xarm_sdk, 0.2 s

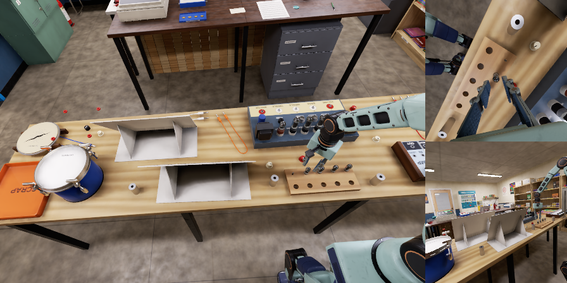R 416 112 101, 1 0 -100, 70 71 1, 34. Base. Camera -17 503 945, 57 2 -82, -5 -100 -6
arm.set_servo_cartesian([416.2, 112.1, 101.2, 179.7, 0.6, 135.6])
arm.set_gripper_position(212)
base.move(0.0, 0.0, 0.0)

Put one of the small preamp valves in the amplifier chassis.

arm.set_servo_cartesian([416.4, 112.2, 101.0, 179.7, 0.6, 135.6])
base.move(-0.1, 0.1, 0.0)
